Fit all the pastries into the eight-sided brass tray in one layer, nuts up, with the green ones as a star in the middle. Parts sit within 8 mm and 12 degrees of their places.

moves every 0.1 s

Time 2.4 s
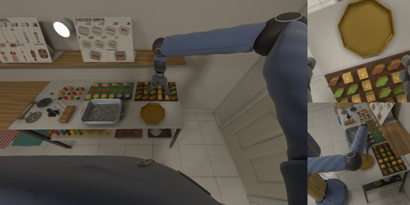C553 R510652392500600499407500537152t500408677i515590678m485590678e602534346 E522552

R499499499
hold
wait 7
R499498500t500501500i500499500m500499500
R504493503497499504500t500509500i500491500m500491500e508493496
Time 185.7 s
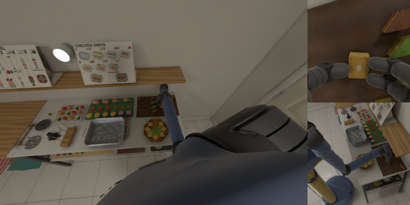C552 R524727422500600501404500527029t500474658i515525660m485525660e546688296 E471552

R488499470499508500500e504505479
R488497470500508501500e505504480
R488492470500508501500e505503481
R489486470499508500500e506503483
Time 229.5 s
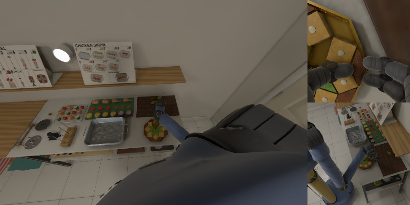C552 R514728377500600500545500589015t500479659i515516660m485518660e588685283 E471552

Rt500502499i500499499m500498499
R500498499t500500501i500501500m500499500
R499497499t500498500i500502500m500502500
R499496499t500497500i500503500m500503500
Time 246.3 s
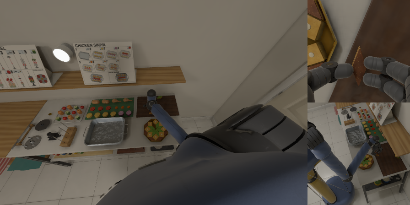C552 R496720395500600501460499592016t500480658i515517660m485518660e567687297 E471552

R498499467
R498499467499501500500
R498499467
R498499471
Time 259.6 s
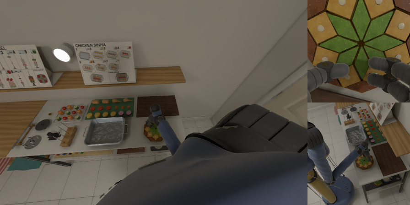C552 R504724364500600501404500472030t500473658i515525660m485525660e563691252 E471552

R526489507503514500500
R529489508503516500500
R531489509503517501500
R531490509503517501500
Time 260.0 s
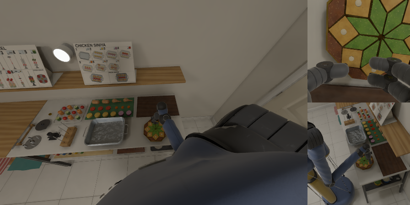C552 R516720368499600505400499495031t500472659i515526660m485526660e567690251 E471552

R531491508502518500500
R531490508502518500500
R532491509503517501500
R531491509503517501500
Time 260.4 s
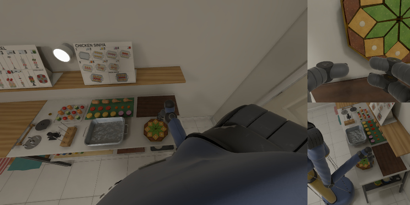C552 R530717372499600509402497521031t500472659i515526660m485526660e569690249 E471552

R531491509502517501500
R530491509502516501500
R525493507502514501500
R517494504501510500500
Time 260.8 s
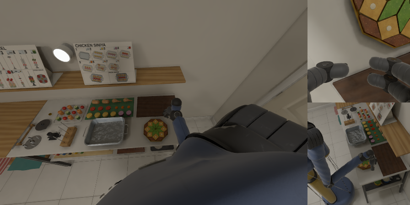C552 R542714376498599512409493542031t500472659i515526660m485526660e569690249 E471552

R509496501501505499500
R503498500
hold
R499499499500500500500
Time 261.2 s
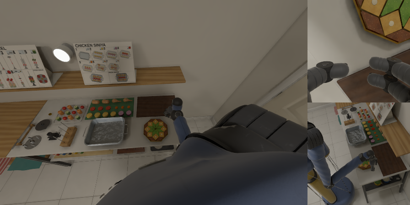C552 R543713376499599512411494544031t500472659i515526660m485526660e571689249 E471552

hold
hold
hold
hold
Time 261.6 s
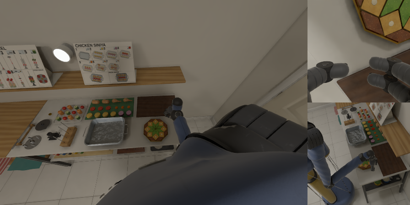C552 R543713376499599512411494544031t500472659i515526660m485526660e570689249 E471552

hold
hold
hold
hold
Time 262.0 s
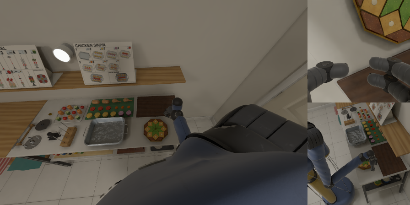C552 R543713376499599512411494544031t500472659i515526660m485526660e570689249 E471552

done
